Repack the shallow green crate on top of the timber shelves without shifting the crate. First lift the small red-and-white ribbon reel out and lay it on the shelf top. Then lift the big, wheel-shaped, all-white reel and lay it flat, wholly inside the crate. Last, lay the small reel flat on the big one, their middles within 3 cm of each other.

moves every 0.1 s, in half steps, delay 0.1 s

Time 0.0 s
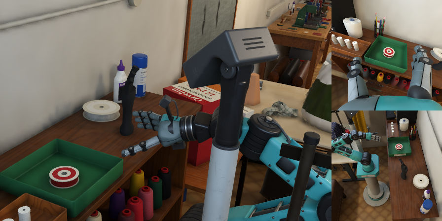C523 R488615475408530524517476596106t500436622i519562623m500562623r481562623

hold
R490502508497500497500
R477504519493502493500
R459510533488504489500
R441518544484504485500
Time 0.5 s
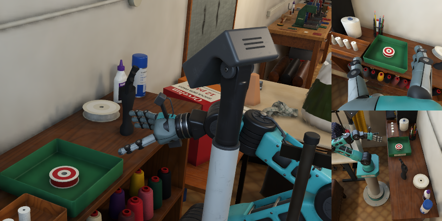C523 R486616477408533523517478596106t500436622i519562623m500562623r481562623

R427528550482506478500
R419538551482506475500
R426540543485508478500
R442538531491506483500
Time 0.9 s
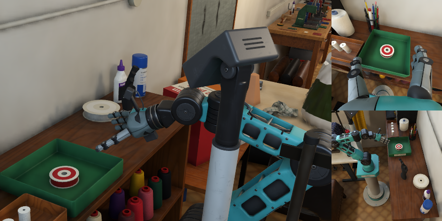C523 R469623489416551521518489598106t500436622i519562623m500562623r481562623

R456530519495504487500
R461528516495504487500
R463530517495504487500
R450542517494504483500
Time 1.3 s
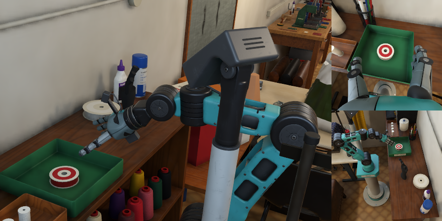C523 R461629493422559521520492598106t500436622i519562623m500562623r481562623

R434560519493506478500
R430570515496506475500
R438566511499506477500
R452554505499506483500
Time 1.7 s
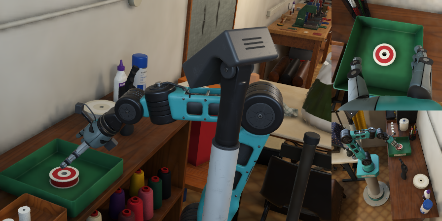C523 R446643497434573521523493597106t500436622i519562623m500562623r481562623

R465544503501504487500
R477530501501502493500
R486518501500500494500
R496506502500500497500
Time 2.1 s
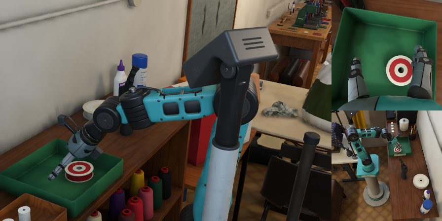C523 R440652497441578523525491596106t500436622i519562623m500562623r481562623

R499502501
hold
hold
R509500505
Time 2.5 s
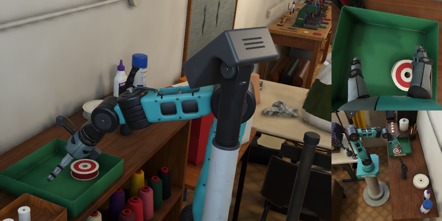C523 R439652497442578523525490596106t500436622i519562623m500562623r481562623

R516500512500502500500t500504500i500496500m500496500r500496500
R519500515500510500500t500505500i500495500m500495500r500495500
R518502513500520500500
R515502511500530500500i500501500m500501500r500501500
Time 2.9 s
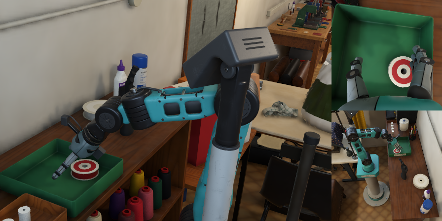C523 R442652500443578525530490595103t500440622i519558624m500558624r481558624

R509500508499536499500t500510502i500495501m500495501r500495501
R506500505499538499500t500500499i500499500m500499500r500499500
R506502505501538499500t500505502i500497501m500497501r500497501
R506500505501538499500t500517503i500492502m500492502r500492502
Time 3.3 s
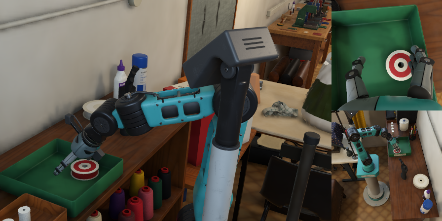C523 R445652502452579538553491584096t500445623i519556624m500556624r481556624

R506500505500538500500t500501500i500500499m500500499r500500499
R504500504500538500500t500510501i500495501m500495501r500495501
R504500504499536499500t500490497i500504498m500504498r500504498
R504500504499538499500
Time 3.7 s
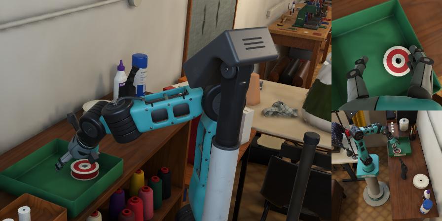C523 R446653503464579550574491567085t500452624i519552625m500552625r481552625

R506500505499538499500
R504502504500538497500
R506500505501536499500
R504500504501536499500
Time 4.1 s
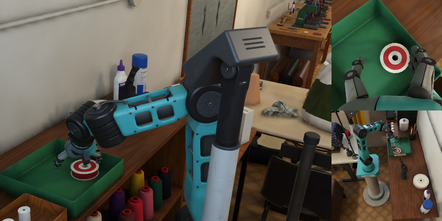C523 R448653504480580557589491544097t500443622i519556623m500556623r481556623

R506500505500538500500
R505502507499538499500
R506500508499538499500
R506500508499536499500
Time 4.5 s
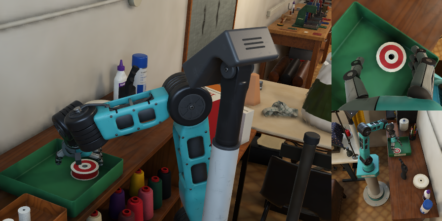C523 R449653505497580559598491518098t500442622i519556623m500556623r481556623

R506500508500534500500
R505502507501524499500
R504502504501514499500
R503500503500506500500
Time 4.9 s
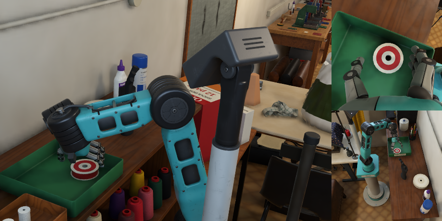C523 R451653507510580559599490497098t500442622i519556623m500556623r481556623

hold
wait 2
R501502501
R503504503
R504506504
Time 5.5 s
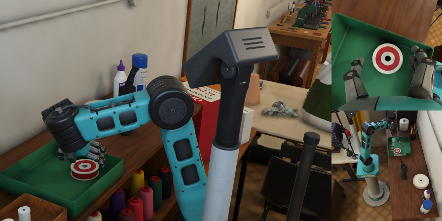C523 R451653507510581558599491495098t500442622i519556623m500556623r481556623

R504508504
R504508504
R503508503
R501510501
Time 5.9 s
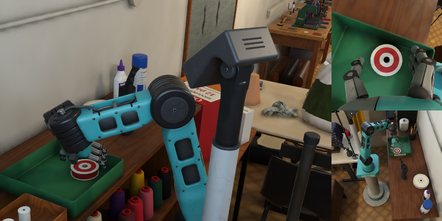C523 R452655508510581558599491495098t500442622i519556623m500556623r481556623

R500510500
R500510500
R500510500
R500510500
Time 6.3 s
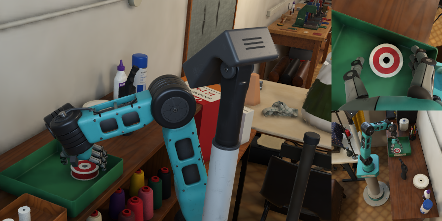C523 R452656508510581558599491495098t500442622i519556623m500556623r481556623

R500510500
R500510500
R500510500
R500508500
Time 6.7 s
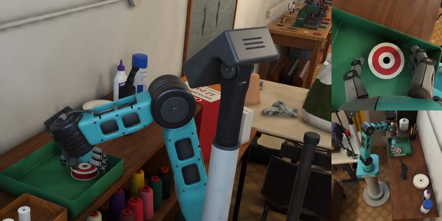C523 R452659508510581558599491495098t500442622i519556623m500556623r481556623

hold
hold
Rt500502500i500498500m500498500r500498500
Rt500506500i500494500m500494500r500494500
Rt500509500i500491500m500491500r500491500
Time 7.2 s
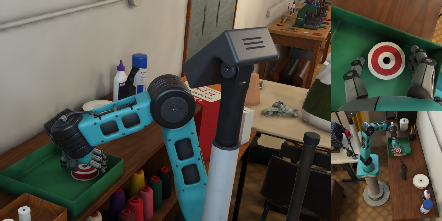C523 R452660508510581558599491495098t500443622i519555623m500555623r481555623

Rt500511500i500490500m500490500r500490500
Rt500509500i500489500m500489500r500489500
Rt500507500i500489500m500489500r500489500
Rt500506500i500495500m500495500r500495500
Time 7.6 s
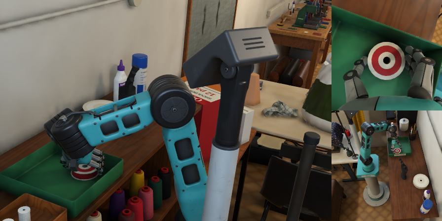C523 R452660508510581558599491495077t500453622i519545623m500545623r481545623

Rt500495500i500499500m500499500r500499500
Rt500502500i500499500m500497500r500498500
Rt500508501i500496500m500494500r500495500
Rt500514501i500494500m500492500r500492500
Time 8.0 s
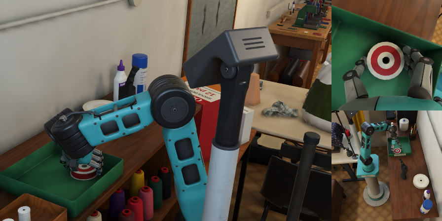C523 R452660508510581558599491495077t500451622i519539623m500543623r481541623

hold
Rt500516500i500492500m500487500r500488500
hold
Rt500516499i500494500m500486500r500487500
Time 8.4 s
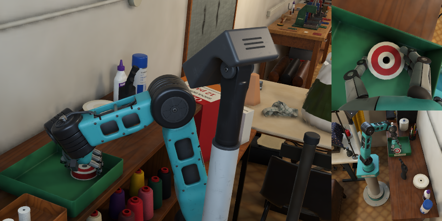C523 R452660508510581558599491495073t500454623i519533623m500542623r481540623

hold
R500490500
R499474501
R499450504500498500500
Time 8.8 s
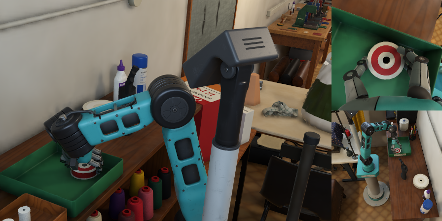C523 R452658508510581558599491495073t500454622i519528623m500542623r481539623

R496432513500494500500
R493432537500488500500
R490446564500482500500
R489470587500476500500
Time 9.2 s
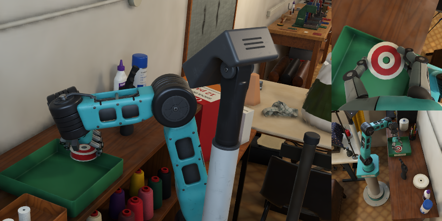C523 R451645513507581558600491502073t500454622i519528623m500542623r481539623

R485488600500470500500
R482498606501466501500
R482502606501466501500
R482510603500468500500
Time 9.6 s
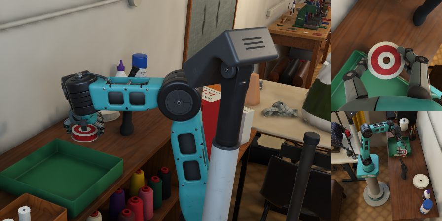C523 R448642535494581559597490523073t500454622i519528623m500542623r481539623

R483520596500470500500
R486534574501476501500
R491542551500482503500
R494540527499488501500
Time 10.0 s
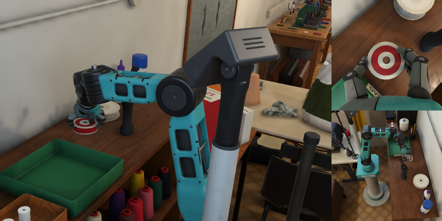C523 R445647553483580557591490541073t500454622i519528623m500542623r481539623

R499532513
R499522501500498500500
R500512500501498501500
hold
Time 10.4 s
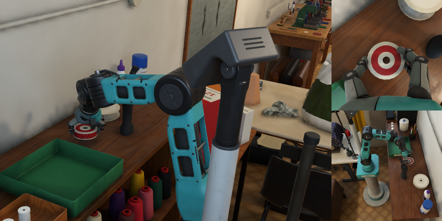C523 R444653556481581556589490545073t500454622i519528623m500542623r481539623

hold
hold
R500512500
R500524500
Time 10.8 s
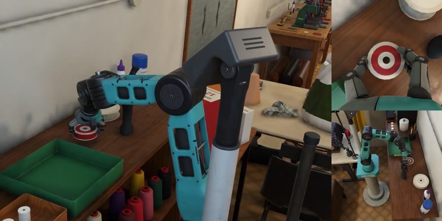C523 R444654556480580556589491545073t500454622i519528623m500542623r481539623

R500530500
R500528500
R500520500
R500512500t500512500m500490500r500491499
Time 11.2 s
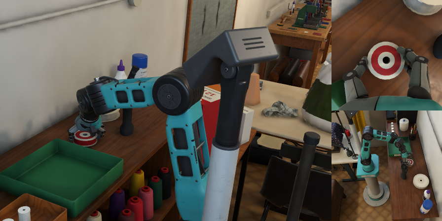C523 R444659556480580556589491545073t500454622i519528623m500542623r481539623

R500506500t500504500m500497500r500497500
Rt500499500m500501500r500501500
Ri500501500
Rt500499500i500502500m500501500r500501500
Rm500501500r500501500
Rt500497500i500504500m500503500r500503500
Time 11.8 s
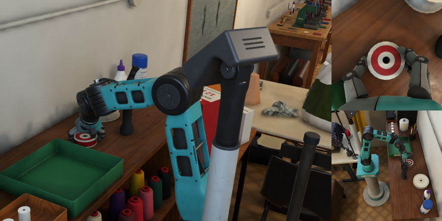C523 R444661556480580556589490545076t500452622i519528623m500543623r481541623

Rt500494500i500509500m500506500r500506500
Rt500493500i500515500m500509500r500509500
Rt500492500i500520500m500510500r500511500
Ri500518500m500508500
Rt500498500m500504500
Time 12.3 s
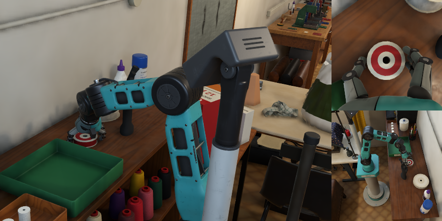C523 R444661556480580556589491545089t500447622i519539623m500551623r481548623

Rm500500501
Rt500501500m500498500
hold
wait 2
R500488500
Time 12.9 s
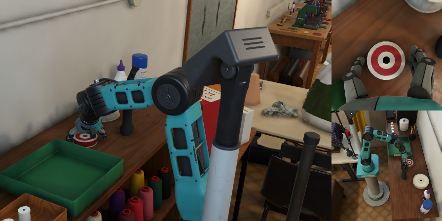C523 R444661556480580556589491545095t500444622i519554623m500554623r481554623

R500474500t500498500i500502500m500502500r500502500
R499454504499502499500t500495500i500506500m500505500r500505500
R496444513496504499500t500492500i500509500m500508500r500508500
R493452537493508499500
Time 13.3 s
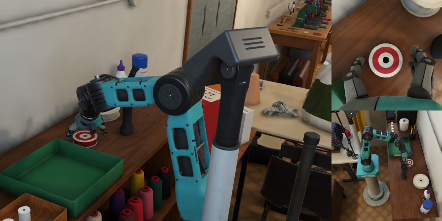C523 R444656556480581556589490545099t500442622i519556623m500556623r481556623

R489468563492512500500i500503500
R484484586489518501500
R485494600484520499500
R492502607484522499500
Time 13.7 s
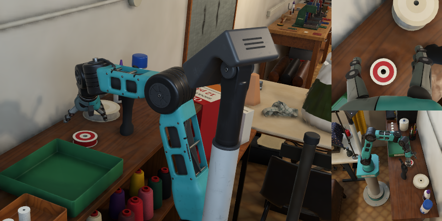C523 R443648565484583553592493539106t500436621i519563623m500563623r481563623

R504504606484522499500
R513508601486520501500
R523510594489518501500
R526508578493512499500
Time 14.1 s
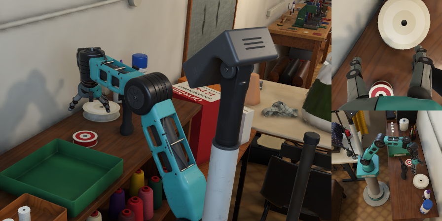C523 R443649590493590543597497523106t500436621i519563623m500563623r481563623

R523508564496506499500
R519504544
R513504531
R508502518
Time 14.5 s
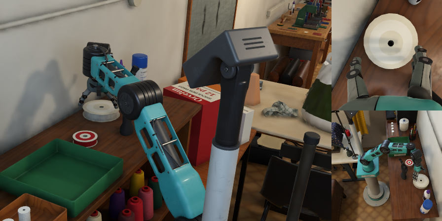C523 R448651603496592539598497518106t500436621i519563623m500563623r481563623

hold
R500500503
hold
hold
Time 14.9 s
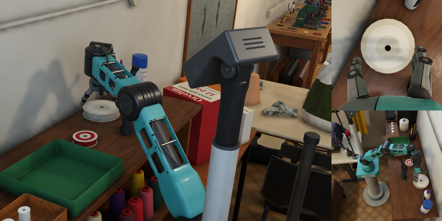C523 R450651606496592540598497518106t500436621i519563623m500563623r481563623

hold
Rt500498499i500502499m500502499r500502499
Rt500490495i500510495m500510495r500510495
Rt500480487i500521487m500521487r500521487
Rt500475480i500527481m500526482r500527481
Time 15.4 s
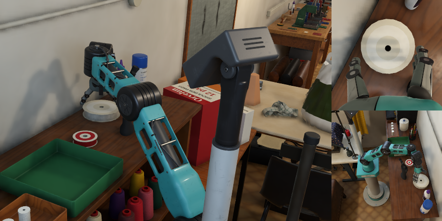C523 R450651607496592540598497518106t500431619i519568621m500567621r481568621

Rt500478481i500522482m500522483r500522482
Ri500514487m500514487
hold
hold
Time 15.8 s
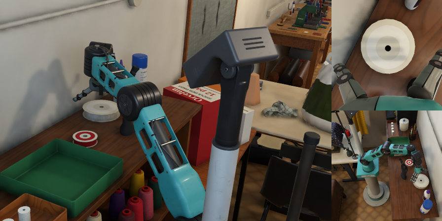C523 R450651607496592540598497518106t500409602i519592602m500592603r481592603

Rm500502498
R500502500t500503503i500496504m500498502r500497504
R500506503t500505505i500495505m500496504r500495505
R502508504500502500500t500504504
R500510506m500495504r500495504
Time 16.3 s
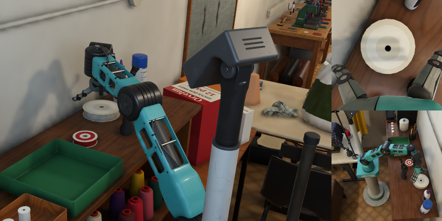C523 R450652607496592540598497518106t500409602i519589605m500590604r481590604

R500510506
R502510507
R502510507t500496496i500507493m500501500
R500510506500502500500t500502502i500503497m500497503r500497503
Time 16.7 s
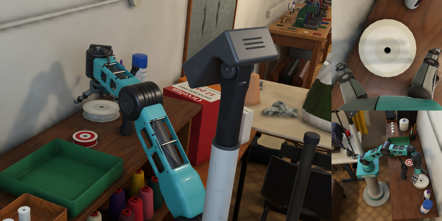C523 R450654608496592540599497517106t500413605i519585610m500585608r481585608

R502510504t500502501i500505495m500499500r500501499
R500510506i500501499m500499500r500501499
R500508506500502500500t500501501
R499510507
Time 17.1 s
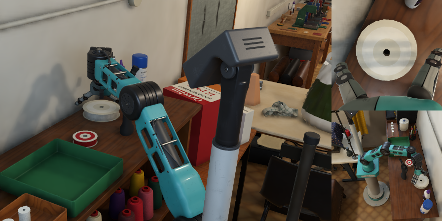C523 R450656609496592540599497516106t500414606i519588607m500584609r481585609

R499508507
R499508507
R497508506i500504496m500499501r500499501
R499510507t500505504i500502498m500497503r500496503
